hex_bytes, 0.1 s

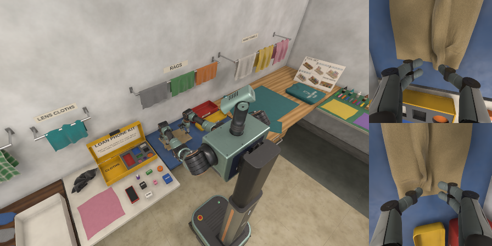R -37 1233 1198, -15 98 11, -57 -18 80, 30, tips 0 -24 145, 12 23 147, -12 23 147. L -207 1234 1076, -7 98 19, 58 19 -79, 30, tips 0 24 145, 12 -23 147, -12 -23 147. Base. Camera 2072, -2 69 73, 100 3 0

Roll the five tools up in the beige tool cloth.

7E78107C17E68157FDC2C8008008008008008008008008007F37E87C28098197FDC18800800800800800800800800800800800800
